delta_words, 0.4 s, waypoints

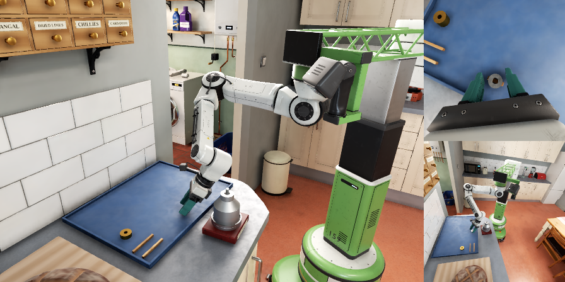R -94 654 902, -55 84 -1, -3 0 100, 48. Base. Camera 689, 0 40 92, 100 -1 0

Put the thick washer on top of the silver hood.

R up 1 near 1 close 40 B500500500
